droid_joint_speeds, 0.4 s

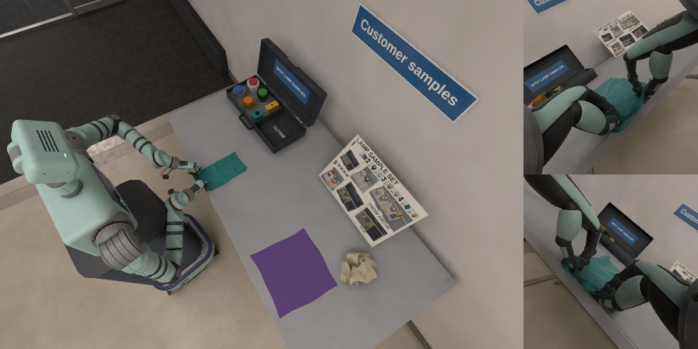R joints 3 17 -46 119 -10 -68 74, 382 -42 21, 37 18 -91, 92 6 38, 0, tips 13 29 105, 18 42 105, 5 42 106. L joints 39 45 -73 118 13 -55 98, 387 32 21, 11 -36 -93, -90 36 -25, 0, tips 13 -37 102, 17 -47 105, 4 -46 104. Torso joints 295. Base. Camera 287 -636 1207, 27 34 -90, 76 -65 -2

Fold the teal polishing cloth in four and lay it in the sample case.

[0.00, 0.00, 0.01, 0.01, 0.01, -0.01, -0.01, 1.00, 0.000, 0.000, 0.000, 0.000, 0.000, 0.000, 0.000, 0.000, 0.000, -0.02, -0.01, 0.02, 0.01, -0.05, -0.01, 0.00, 1.00, 0.000, 0.000, 0.000, 0.000, 0.000, 0.000, 0.000, 0.000, 0.000, 0.000, 0.000, 0.000, 0.000]
